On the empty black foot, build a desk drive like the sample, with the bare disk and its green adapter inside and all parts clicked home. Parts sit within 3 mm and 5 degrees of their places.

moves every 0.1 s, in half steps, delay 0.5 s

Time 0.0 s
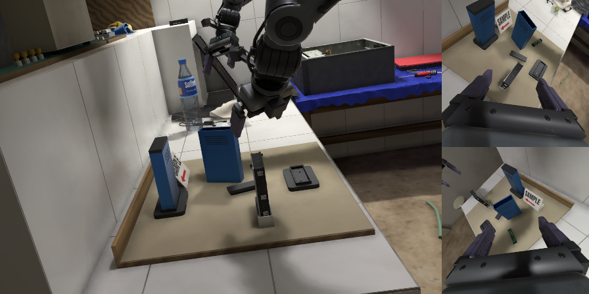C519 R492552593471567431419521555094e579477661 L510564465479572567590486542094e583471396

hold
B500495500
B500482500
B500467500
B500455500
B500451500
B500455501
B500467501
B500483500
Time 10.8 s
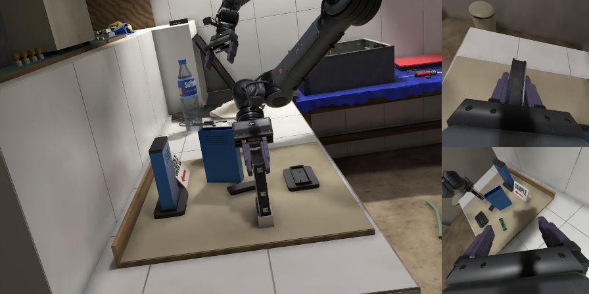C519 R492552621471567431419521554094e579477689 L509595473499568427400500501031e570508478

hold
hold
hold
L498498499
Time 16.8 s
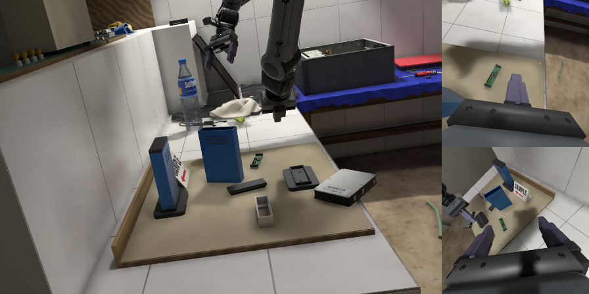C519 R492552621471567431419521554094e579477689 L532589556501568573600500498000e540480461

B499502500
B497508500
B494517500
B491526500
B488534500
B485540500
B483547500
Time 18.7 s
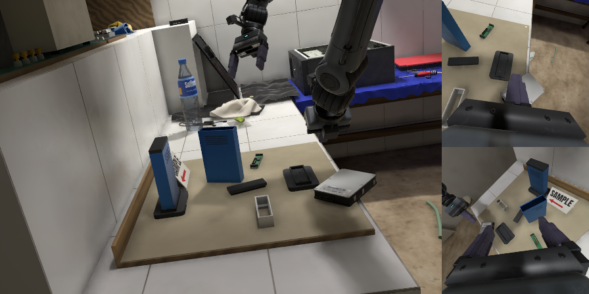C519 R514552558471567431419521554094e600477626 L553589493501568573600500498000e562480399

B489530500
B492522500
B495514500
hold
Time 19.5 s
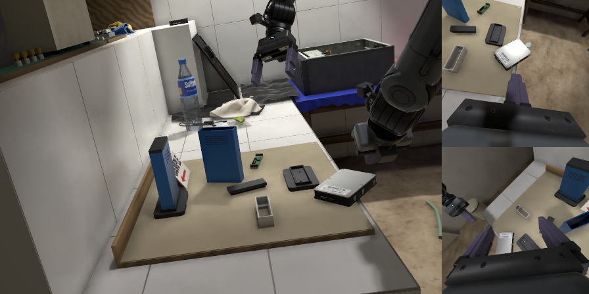C519 R528552518472567431419521554094e614477587 L567589454501569573600500498000e576480359

hold
hold
hold
R500502500
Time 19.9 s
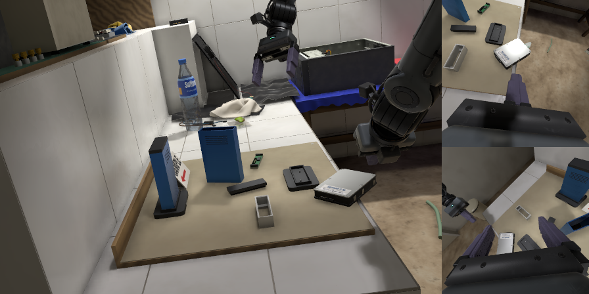C519 R528552518472567431419521554094e614477586 L567589453501568573600500498000e576480358

R500508500e500508500 Le499502495
R500514500e500514500 L500498500e498504492
R500518500e500520500 Le495506488
R500522500e500524500 Le495508488
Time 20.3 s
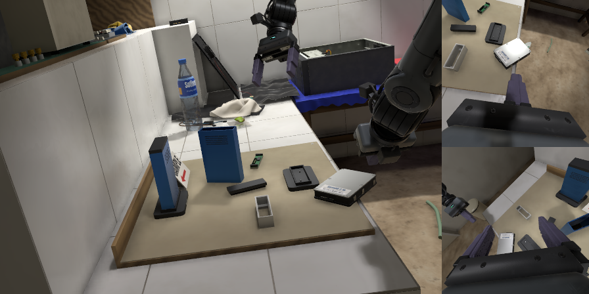C519 R528552518472567431419521554094e614477586 L567589453501568573600500498000e576480358

R500528500e500528500 Le495510485
R500530500e500530500 Le495510485
R500534500e500534500 Le496512484
R500536500e500536500 Le496514484
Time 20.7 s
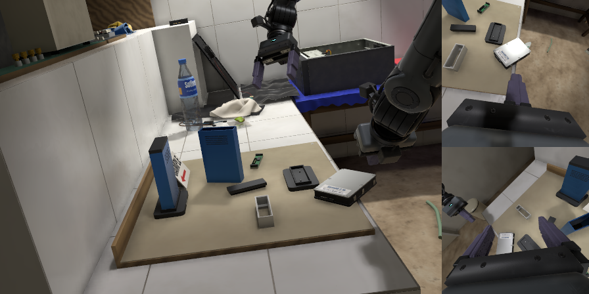C519 R528554518472567431419521554094e614479586 L568589453501569573600500498000e576480357

R500540500e500538500 Le496514484
R500540500e500540500 Le496514484
R500542500e500540500 Le496516484
R501542498e500542500 Le498516485
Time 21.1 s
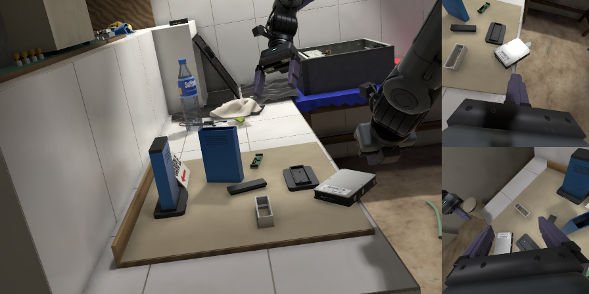C519 R528561518472567431419521554094e614485586 L568589453501569573600500498000e575482354

R500542500e500542500 Le498516485
R500540500e500540500 Le498516485
R500538500e500540500 Le499518486
R500534500e502538501 Le499516486
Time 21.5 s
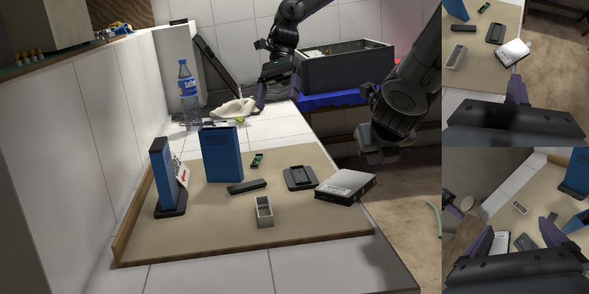C519 R528570518472567431419521554094e614493586 L568589453501569573600500498000e574485350

R500532500e501536503 Le500516488
R500528500e499530502 Le500514488
R500524500e500524500 L500502500e500512493
R500520500e500520500 Le500508496
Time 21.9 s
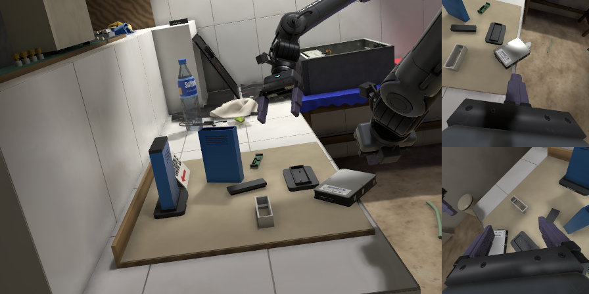C519 R528579517472567431419521554094e614503586 L568589453501569573600500498000e574489347

R500516500e500514500
R500510500e500510500
hold
R500502500
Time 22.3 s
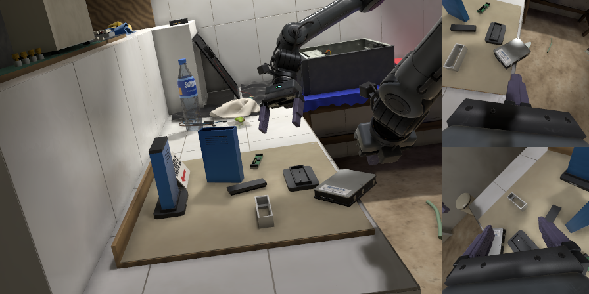C519 R528586517472567431419521554094e614510586 L568589453501569573600500498000e574493344

hold
hold
hold
R513502498498506496464
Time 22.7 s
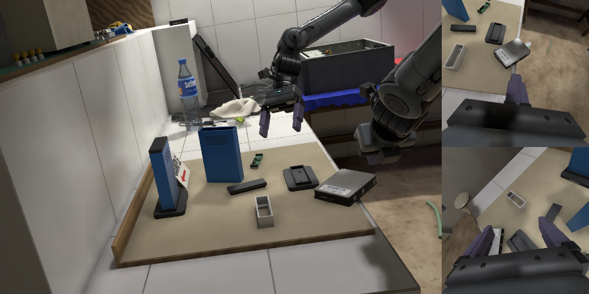C519 R528589518472567431419521554094e614514586 L568589453501569573600500498000e574494343

R525502496493514491500
R538504495489522487500
R546506490488526486500
R548504489486528485500
R548504489483528485500
R547504491482528487500
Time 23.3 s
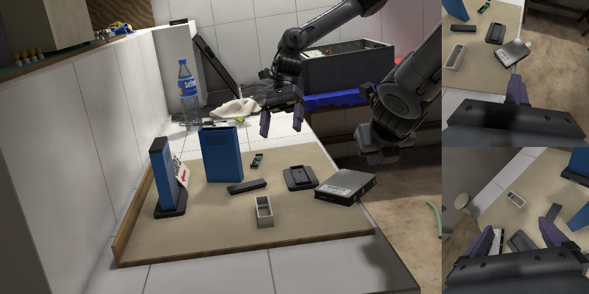C519 R529589517471567431420523555094e615514586 L567589453501568573600500498000e574494343

R550504490482528487500
R550504490482528487500
R548502489481528489500
R547502491480528490500
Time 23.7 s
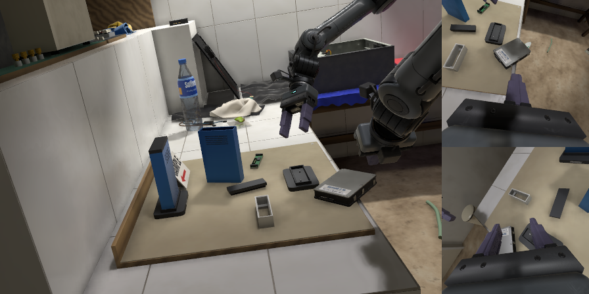C519 R538590515465564431435536567058e625513589 L568589453501568573600500498000e574494343

R547504491480528490500
R547504491479528492500
R547502491480528495500
R547502491480528495500
